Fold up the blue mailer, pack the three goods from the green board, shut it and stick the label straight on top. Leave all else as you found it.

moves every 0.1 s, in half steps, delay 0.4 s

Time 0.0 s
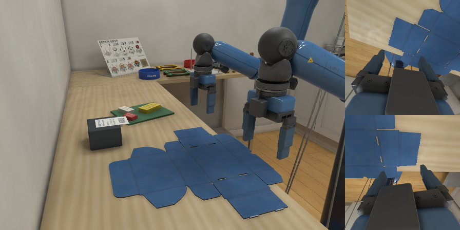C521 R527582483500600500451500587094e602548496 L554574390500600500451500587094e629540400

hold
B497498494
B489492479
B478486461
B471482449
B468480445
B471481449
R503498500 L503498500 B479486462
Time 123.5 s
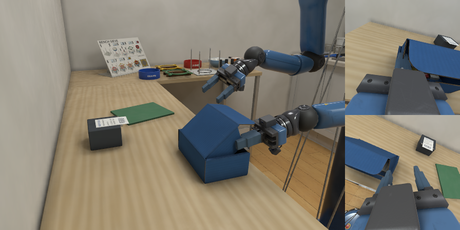C521 R533565474428554457433460563060e647546532 L543583413407519468467497594002e674549424

R514504405557460488500
R513502412552464488500
R516506420542470487500
R526526418526484480500
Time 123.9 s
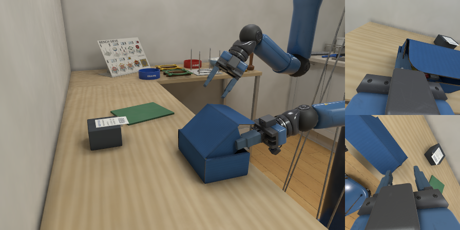C521 R535560461446577466416448516060e626549522 L543583413407520468467497594002e674549424

R529542424513496477500
R519544450507500474500
R506536476506500476500
R500520492
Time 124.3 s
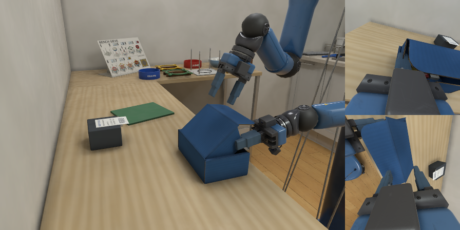C521 R538561441461591486413458474060e609544502 L543583413407520468467497594002e674549424

R500506500
hold
R501500501500500500500
hold
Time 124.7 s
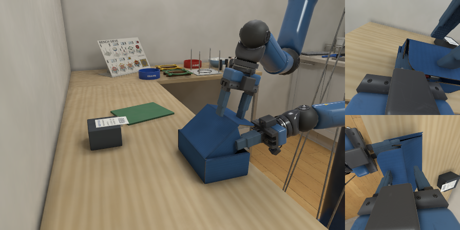C521 R542570429478597494408478469060e602539492 L543583413407520468467497594002e673549424

L500498500500500500540
L500498500500500500540
L500498500499500501540
L501498501499500501540
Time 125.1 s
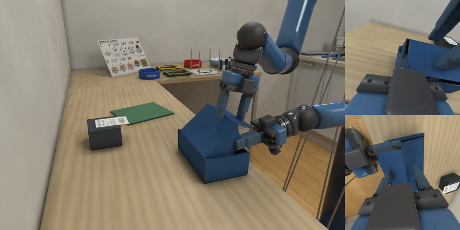C521 R542570429480598494407479469060e601539491 L543583413407519468467497594002e673549424

L500498500500500500540
L500498500500500500540
L500498500500500500540
L500500500500500500531
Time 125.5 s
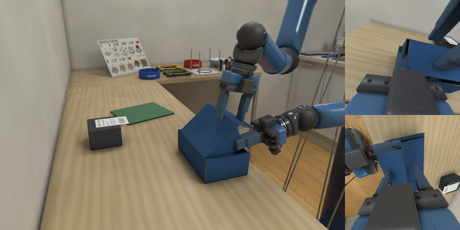C521 R542571429480598494407479469060e601539491 L543583413407520468467497594002e674549424

hold
hold
hold
L504498501
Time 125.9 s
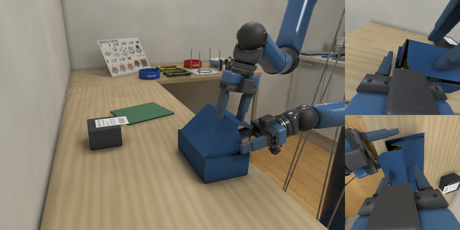C521 R542570429480598494407479469060e601539491 L543583413407519468467497594059e674549424

L513496504
L529492510
L543492509500498500500
L542496490503498494500
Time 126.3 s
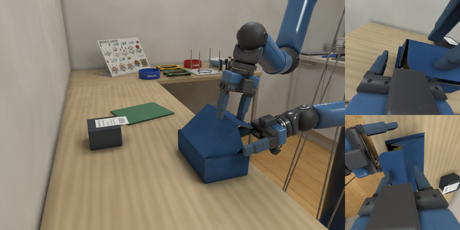C521 R542571429480598494407479469060e601539491 L543583413407519468467497594076e674549424

L536500473504502490500
L521500471501506490500
L512500475497508492500
L509498476497508492500
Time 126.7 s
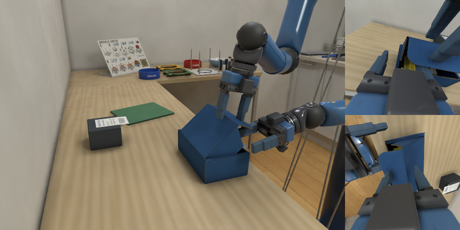C521 R542570429480598494407479469060e601539491 L551582413408522467466497594076e681548422

L509500476497508492500
L509500476497508492500
L509500476498510493500
L509498476498510493500
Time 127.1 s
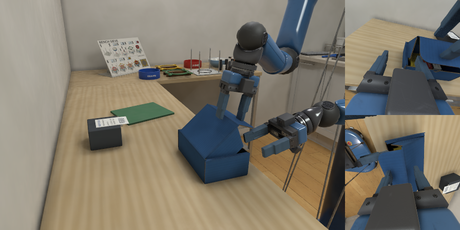C521 R542570429480598494407479469060e601539491 L555582407408528472471500596076e687547424

L507498477495510493500
L501498482494514489500
L495498487492518488500
L493498493492520488500
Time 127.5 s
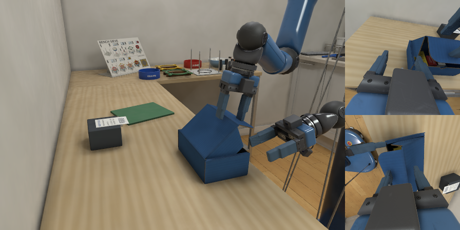C521 R542570429480598494407479469060e601539491 L556582403408532477477503597076e688547426

L493498493492518488500
L492498490492518488500
L492498490492522485500
L484498491486534477500
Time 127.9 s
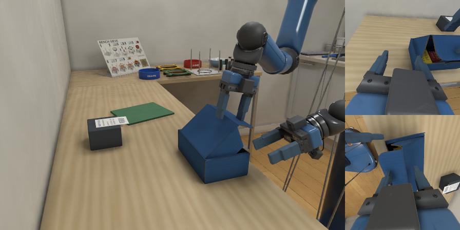C521 R542570429480598494407479469060e601539491 L556582399409539486488509599076e687547428

L474498490480550465500
L469500493477558460500
L470502497478560458500
L473506505478558456500
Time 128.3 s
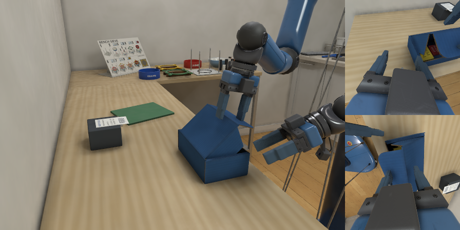C521 R542570429480598494407479469060e601539491 L555581397412548498507515599076e681548428

L475508512477558454500
L475510518477558454500
L475508521478556456500
L477506519480552457500
